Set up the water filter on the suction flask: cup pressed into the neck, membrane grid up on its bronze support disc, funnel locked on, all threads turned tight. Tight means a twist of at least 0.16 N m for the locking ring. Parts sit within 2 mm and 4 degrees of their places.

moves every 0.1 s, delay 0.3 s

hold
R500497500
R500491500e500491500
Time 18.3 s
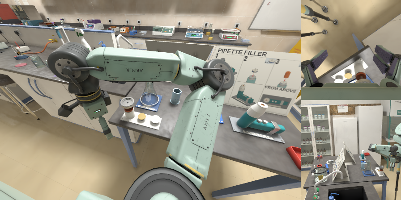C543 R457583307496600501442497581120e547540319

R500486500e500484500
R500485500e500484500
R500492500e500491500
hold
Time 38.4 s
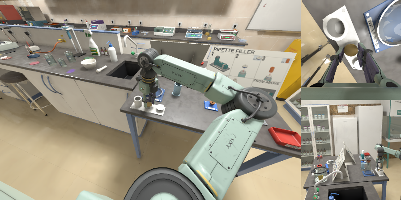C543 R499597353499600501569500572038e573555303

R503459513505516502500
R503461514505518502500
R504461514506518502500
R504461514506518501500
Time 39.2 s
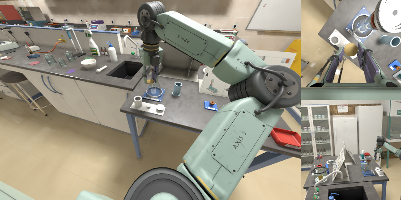C543 R501563362498599514592496539038e567536299

R508477529497511500500
R510489536492506500500
R512498540489502500500
R510502534490500499500
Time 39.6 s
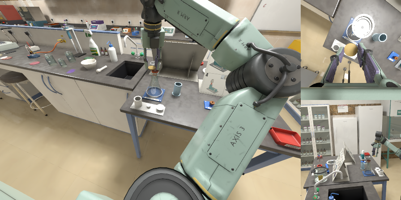C543 R504549371500598518598497517038e561528299

R506503524493500499500
R503502512
hold
hold
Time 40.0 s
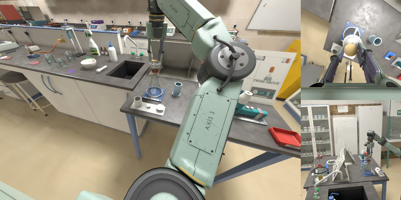C543 R508547385499600503599500514038e546528311

hold
hold
hold
hold
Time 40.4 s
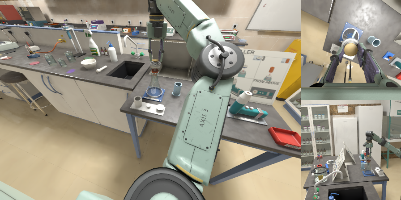C543 R508548387500600502599500514038e542528313

R500503500
R500506500
R500507500
R500506500
R499504500
hold
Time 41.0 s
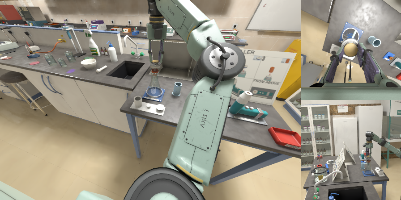C543 R508549387500600502599500514038e543529313

R500500500
hold
R500500500500500500510
R500500500500500500509
hold
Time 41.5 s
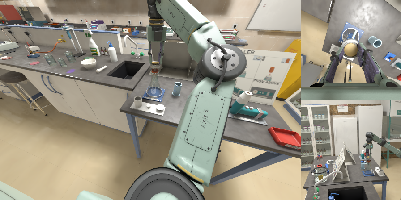C543 R508551387500600502599500514038e544530313

hold
hold
hold
hold
